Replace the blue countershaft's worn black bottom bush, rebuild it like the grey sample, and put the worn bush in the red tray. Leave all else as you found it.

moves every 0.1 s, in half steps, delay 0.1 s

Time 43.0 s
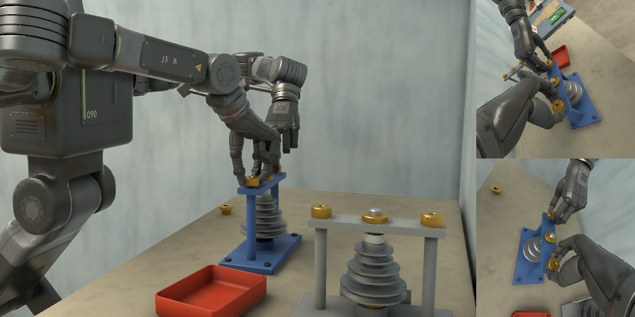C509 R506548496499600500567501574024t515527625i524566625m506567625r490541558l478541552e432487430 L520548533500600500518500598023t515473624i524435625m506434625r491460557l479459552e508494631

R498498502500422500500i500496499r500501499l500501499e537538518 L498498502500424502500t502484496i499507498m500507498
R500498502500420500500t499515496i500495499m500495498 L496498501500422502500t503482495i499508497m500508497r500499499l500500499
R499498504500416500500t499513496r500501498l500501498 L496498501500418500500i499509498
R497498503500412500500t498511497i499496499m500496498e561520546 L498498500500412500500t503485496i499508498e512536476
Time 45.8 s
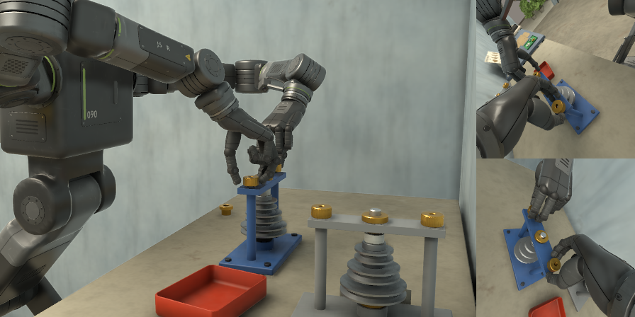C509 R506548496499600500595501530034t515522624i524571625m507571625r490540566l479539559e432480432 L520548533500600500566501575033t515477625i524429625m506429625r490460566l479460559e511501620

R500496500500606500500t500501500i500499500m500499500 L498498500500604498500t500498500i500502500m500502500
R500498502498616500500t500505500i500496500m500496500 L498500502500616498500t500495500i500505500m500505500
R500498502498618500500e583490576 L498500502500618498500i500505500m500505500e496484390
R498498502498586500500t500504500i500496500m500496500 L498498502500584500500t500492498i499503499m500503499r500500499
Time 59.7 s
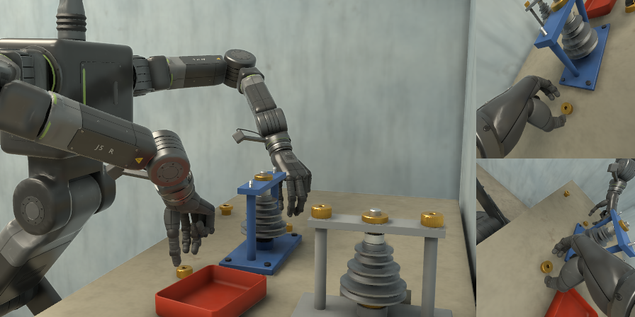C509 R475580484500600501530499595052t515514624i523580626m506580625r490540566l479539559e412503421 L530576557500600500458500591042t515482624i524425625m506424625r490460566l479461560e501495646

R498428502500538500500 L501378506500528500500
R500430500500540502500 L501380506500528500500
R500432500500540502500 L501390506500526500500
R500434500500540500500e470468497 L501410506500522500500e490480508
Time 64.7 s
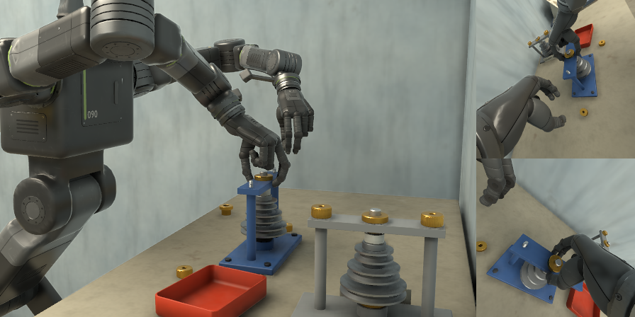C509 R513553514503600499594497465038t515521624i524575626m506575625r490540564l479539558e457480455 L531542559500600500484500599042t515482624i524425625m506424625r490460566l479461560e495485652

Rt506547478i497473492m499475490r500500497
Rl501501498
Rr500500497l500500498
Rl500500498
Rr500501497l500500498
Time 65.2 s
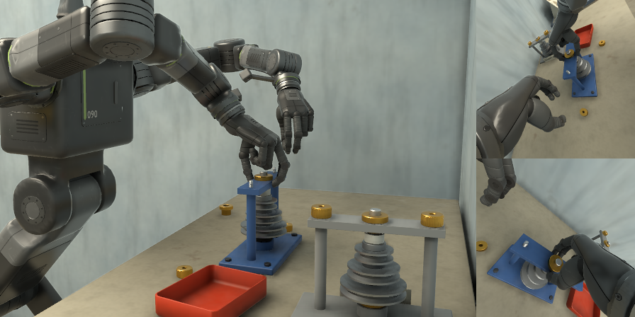C509 R513553514503600499594497465037t515522624i523575625m505575625r490540560l479540554e457480455 L531542559500600500484500599042t515482624i524425625m506424625r490460566l479461560e495485652

R498492498
R498486498r500501498l500501498
R498476498
R498466500
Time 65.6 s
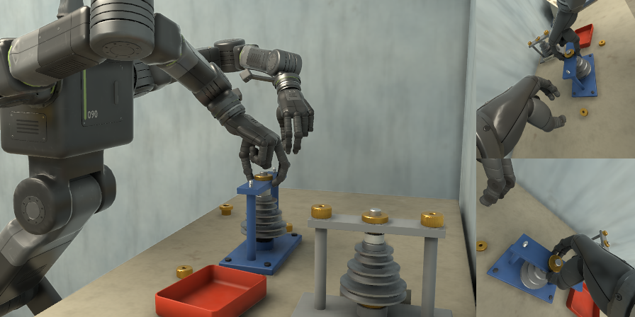C509 R513553514502600499594498465037t515522624i523574625m505574625r490541557l478541552e456480455 L531542559500600500484500599042t515482624i524425625m506424625r490460566l479461560e495485652

R496460499i498474492m500476491r500501499l500501499
R496452499t505545479i498475492
R498450500
R498454500t505544481i497476493m500477491r499501499
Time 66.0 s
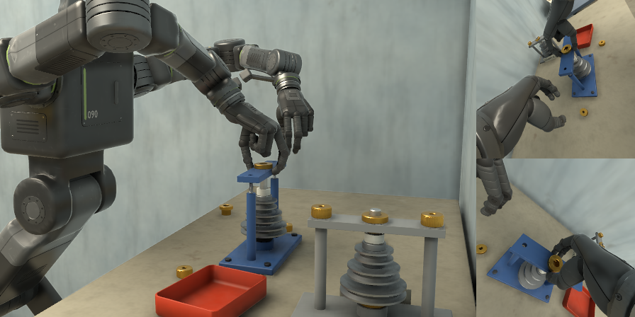C509 R513546514503600499594497465037t515522624i524574625m506574625r490542556l478542551e455477454 L531542559500600500484500599042t515482624i524425625m506424625r490460566l479461560e495485652

R498470500t504543482m500478492
Rt504542482i498477494
Rr500501500
Rt504541483i498478494m499479492
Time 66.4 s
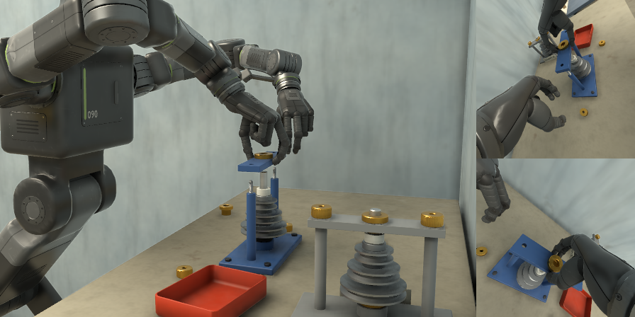C509 R513542514503600499594497465037t515522624i524574625m507574625r490543556l478542551e454475454 L531542559500600500484500599042t515482624i524425625m506424625r490460566l479461560e495485652

hold
Rt505539484i497479494
Lt500501500i499498501m500501500
Lt500507501i498491502m499509497
Lt500518501i495480501m499525480
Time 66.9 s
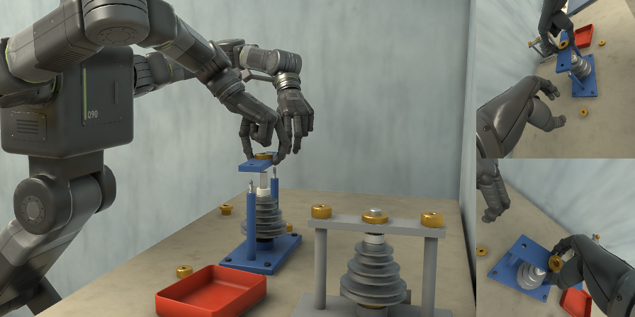C509 R513542514503600499594497465038t515522624i524574625m507575625r490543556l478542551e454475454 L531542559500600500484500599043t515482624i524424625m506424625r490460566l479461560e495485652

Lt500525499i494475498m500530459
Lt501523498i494480497m501520460
hold
Lt500506499i498497499m501502491
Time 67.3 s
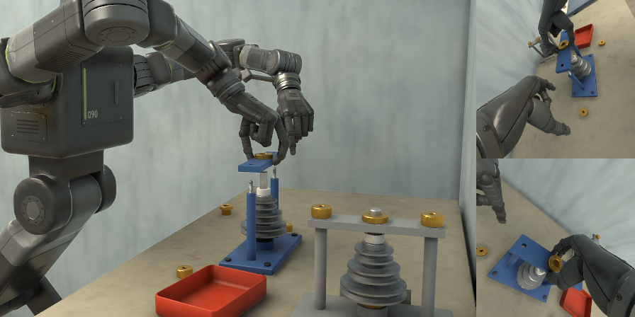C509 R513542514503600499594497465038t515522624i524574625m507574625r490543556l478542551e454475454 L531542559500600500484500599069t515509624i516395624m506457582r490460566l479461560e495485652

Lm500500495
Lm500499496
R487492501 Lt500495501i500506501
R472492508e499490506 Lt500489501i500511501
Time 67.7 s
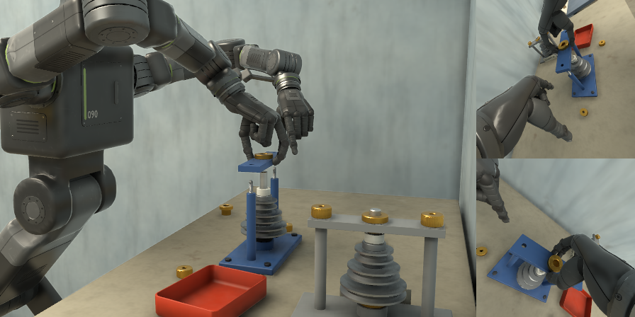C509 R513542514503600499594497465038t515522624i524574625m507574625r490543556l478542551e454475454 L531542559500600500484500599072t515512623i515395624m506457576r490460566l479461560e495485652

R447492519e497484505 Lt500488501i500511501
R420492529e498482510 Lt500487500i500512500
R398494537e501482515 L492498488t500487500i500513500
R387498540e507482524 L484496470498500500500t500487500i500512500
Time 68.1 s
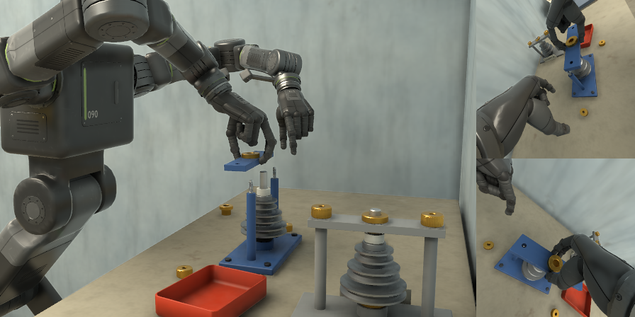C509 R505542518503600499594497465038t515522624i524574625m507575625r490543556l478542551e454473455 L531542559500600500484500599051t515499624i515409625m506456575r490460566l479461560e495485652

R398516537e519498535 L474496441496500499500t500487500i500512500
R411550529e532522540 L464496414496500499500t500489500i500512500
R440584519e540544540 L458496394494500499500t500491500i500511500
R469604510e541564536 L457494388494500499500t500492500i500505500
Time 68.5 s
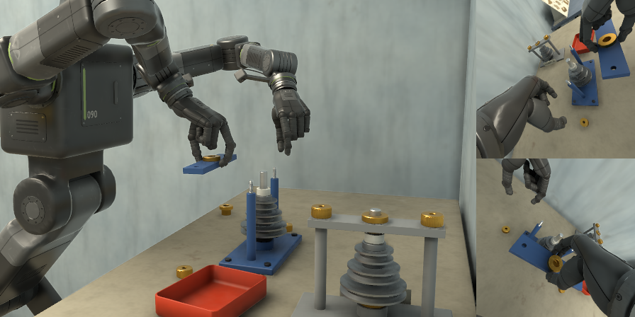C509 R484547525504600499594496465038t515522624i524574625m507574625r490543556l478542551e457472460 L526542549501600498484502599027t515483624i515425625m506456575r490460566l479461560e499483646

R489612504 L455494388492500498500t500499499i500504499
R496614501t506540484e529602515 L455494388492500498500t501483496i502519495m500500497r500500498l500499498e527472408
R494608499e516622500 L457498400t500498500i499501500m500500499r499500500l500499500e521476415
R496594499e501628488 L466500423496500499500t501487497i501511497m500500499r500500499l500500499e514484427
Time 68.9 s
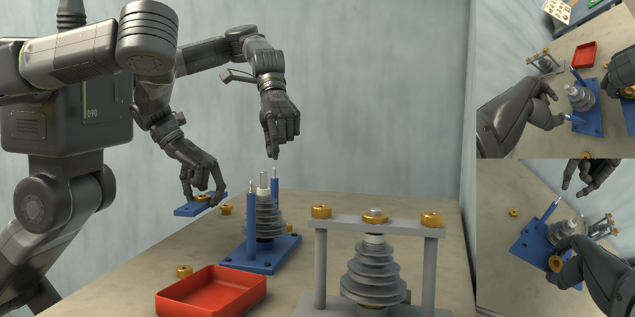C509 R481570527503600499594497465038t515522624i524574625m507574625r490543556l478542551e465489466 L518542526501600493484507598013t515474623i516436624m506456574r490460565l479461559e505477628

R496570499e491606486 L475508447496500499500t500506502i499491502m500500502r500500501l500500501e511494451
R496542499e488568489 L487522475e506504473
R498520502e493534496 L495530495m500500501
R500510500 L500530502
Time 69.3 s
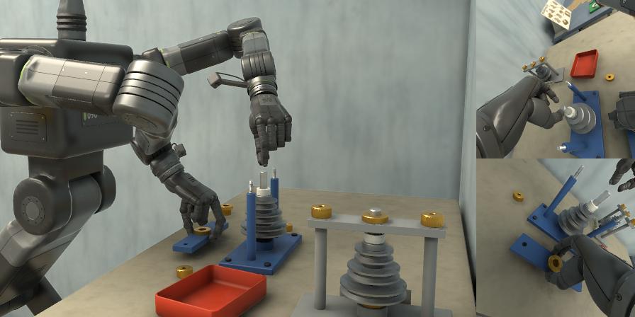C509 R480587527503600499594497465038t517522624i524574625m507574625r490543556l478542551e464511463 L513545514501600492484509598013t515473624i516434625m506456575r490460566l479461560e507475617

R500508500t501521495i499489498m499490497 L498522502
Rt499500500i500499500m500499500
Rt500499500i500501500m500501500
Rt500499500i500502500m500502500
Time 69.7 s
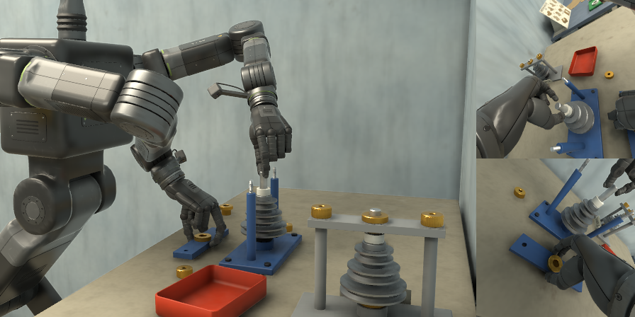C509 R481589527503600499594497465039t516520625i524575626m507574626r490543556l478542551e463512463 L514549514501600491484509598016t515475624i515432625m506456574r490460566l479461560e508477616

Rt501499500i500502500m500502500 L498498500
Ri500503500m500502500
Rt500491499i500507500m500507500r500498504l500499503
Rt499492500i500507500r500499503
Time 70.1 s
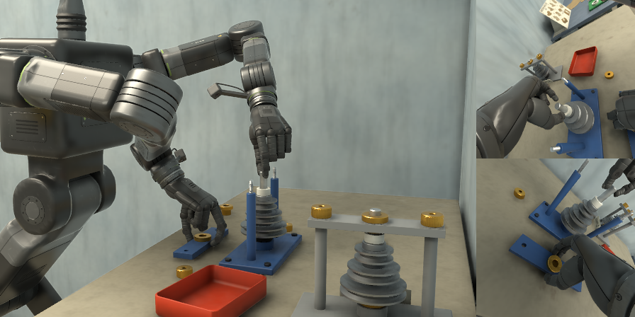C509 R481588527503600499594497465045t517518625i524578626m507578626r490543556l478542551e463512463 L513549514501600491484509598016t515475624i515432625m506456574r490460566l479461560e508477616

Rt499495500i499503500m500504500r500498507l501498506
Rt499500500i499499500m500499500r500500504l501499503
Rr500500504l500500503
Rr500500502l500500502
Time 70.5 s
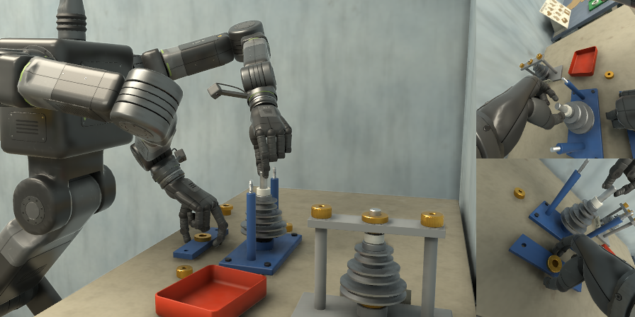C509 R481588527503600499594497465056t516511625i523582626m507582626r490541562l478540556e463512463 L514549514501600491484509598016t515475624i515432625m506456574r490460566l479461560e508477616

Rr500500502
hold
Rr500499501l501500501
R498496500r500499501
R498484500 L498504502
R498466500r500500501l500499501 L498510502
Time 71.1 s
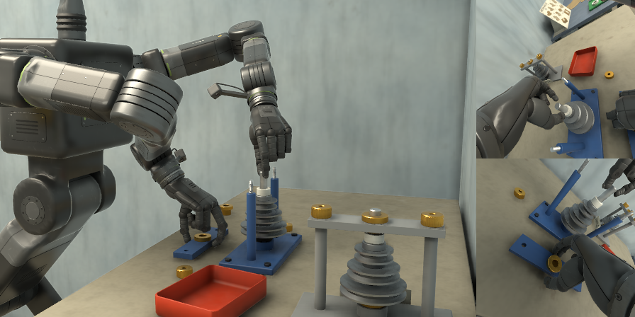C509 R481588527503600499594497465055t515512624i523582626m507581626r490540565l479540559e463512463 L514549514501600491484509598016t515475624i515432625m506456574r490460566l479461560e508477616

R494444501 L498514502
R491432502e501458494 L498512500
R489438504500500502500 L498512500
R489454504 L498512500
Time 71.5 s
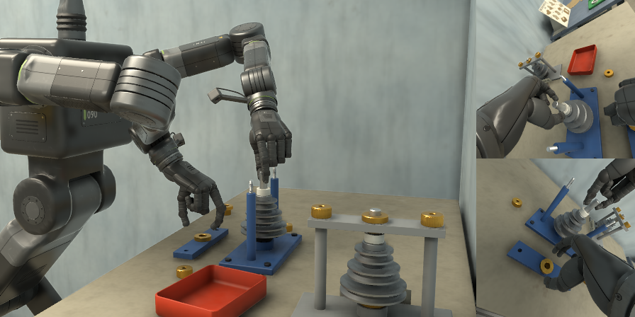C509 R480577527503600499594497465055t515512624i523582626m507581626r490540566l478539560e463507462 L514552514501600491484509598016t515475624i515432625m506456574r490460566l479461560e508478616

R491474502
L500502500
hold
hold
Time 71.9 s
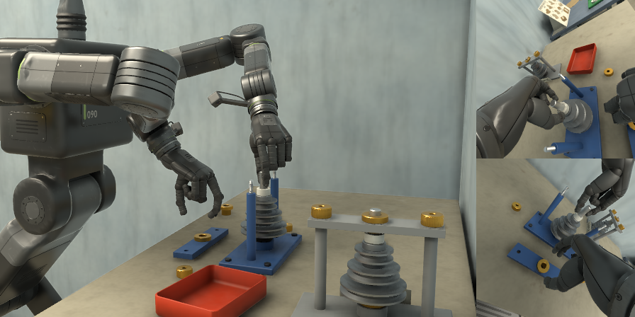C509 R479573527502600499594498465055t515512624i523582626m507581626r490540566l478539560e464503462 L514553515501600491484509598016t515475624i515432625m506456574r490460566l479461560e509479616

hold
Lt500494500i500503500
L496498499
Lt500494500i500504500
Lt500495500i500504500
Lt500496500
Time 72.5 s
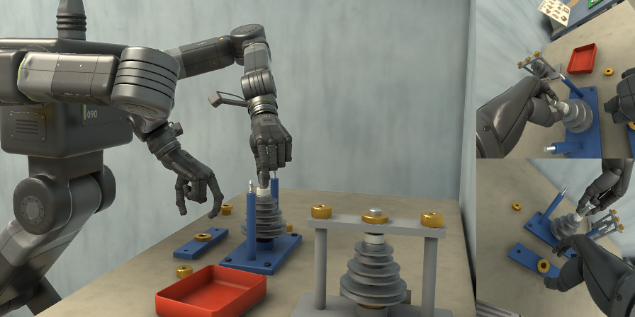C509 R479573527502600499594498465055t515512624i523582626m507581626r490540566l478539560e464503462 L514553514501600491484509598008t516469625i516435625m506456574r490460566l479461560e509479615

Lt499495500i500504500
Lt499500499i500504500
Lt500497499i500502500
Lt501490497i501508497m500500498r500500499l500500498
Lt502483495i502513495m500500497r500500497
Lt502482494i503515494m500500497l501500497
